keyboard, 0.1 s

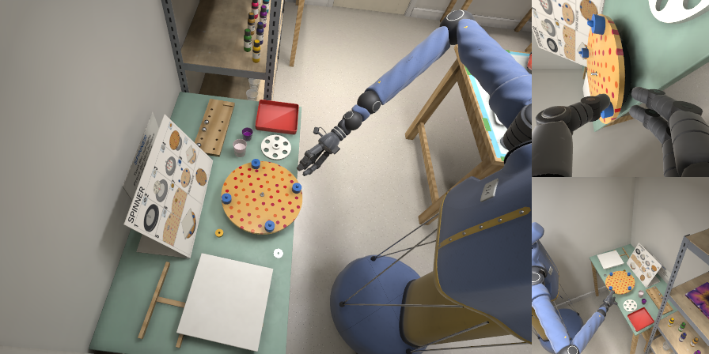R 212 1036 678, -69 47 -55, 37 88 29, 30, tips 0 -27 176, 15 26 178, -15 25 178. Base. Camera 1114, 5 85 52, 100 -6 0

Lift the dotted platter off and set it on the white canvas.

> f1 w4 j1
